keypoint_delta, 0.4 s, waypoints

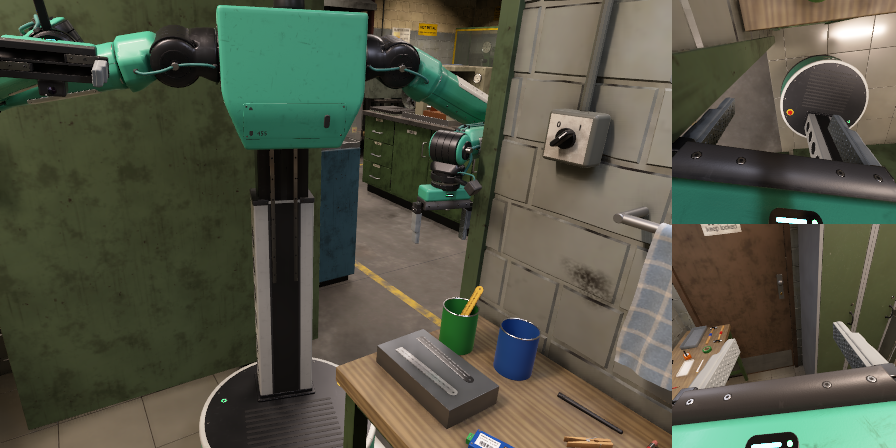R -348 32 560, 38 12 -92, -92 -8 -39, 110. L 255 396 984, 0 100 0, -97 0 -25, 110. Base. Camera 578, 1 35 93, 100 -3 0

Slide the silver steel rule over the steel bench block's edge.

R502500500 L501500500 B493480543
